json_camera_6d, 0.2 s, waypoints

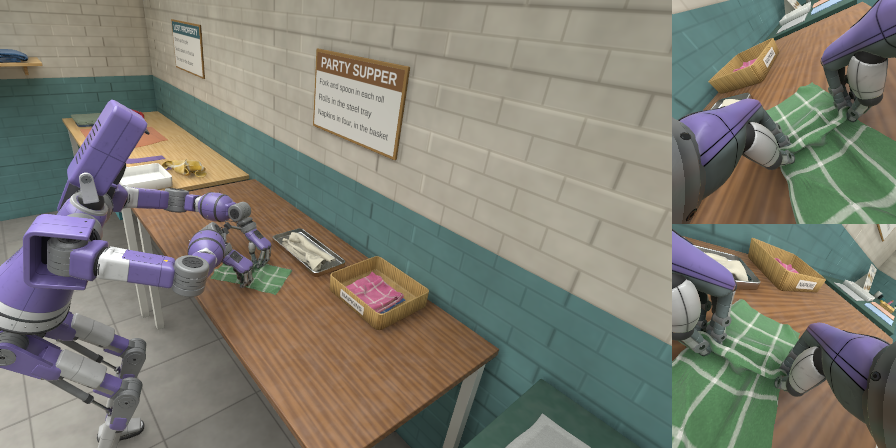R -337 212 1530, -1 83 56, 94 19 -27, 0, tips 14 35 124, 17 50 125, 4 50 125, -12 47 121. L -307 161 1629, -10 94 32, -92 -21 33, 0, tips 16 -35 125, 21 -49 125, 5 -50 125, -13 -47 122. Base. Camera 937, 7 -88 -46
{"right": {"position": [-0.337, 0.212, 1.530], "rotation": [0.330, -0.525, 0.785, 0.944, 0.193, -0.267], "gripper": 0.000, "thumb": [0.014, 0.035, 0.124], "index": [0.017, 0.050, 0.125], "middle": [0.004, 0.050, 0.125], "ring": [-0.012, 0.047, 0.121]}, "left": {"position": [-0.307, 0.161, 1.629], "rotation": [-0.377, 0.263, -0.888, -0.920, -0.214, 0.328], "gripper": 0.000, "thumb": [0.016, -0.035, 0.125], "index": [0.021, -0.049, 0.125], "middle": [0.005, -0.050, 0.125], "ring": [-0.013, -0.047, 0.122]}, "base": [0.000, 0.000, 0.000]}

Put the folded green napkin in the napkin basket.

{"right": {"position": [-0.337, 0.213, 1.530], "rotation": [0.330, -0.521, 0.787, 0.944, 0.193, -0.268], "gripper": 0.000, "thumb": [0.018, 0.058, 0.115], "index": [0.019, 0.036, 0.119], "middle": [0.004, 0.045, 0.122], "ring": [-0.012, 0.047, 0.121]}, "left": {"position": [-0.307, 0.163, 1.630], "rotation": [-0.377, 0.262, -0.889, -0.920, -0.218, 0.326], "gripper": 0.000, "thumb": [0.018, -0.060, 0.115], "index": [0.019, -0.036, 0.119], "middle": [0.004, -0.045, 0.123], "ring": [-0.013, -0.047, 0.122]}, "base": [0.000, 0.000, 0.000]}
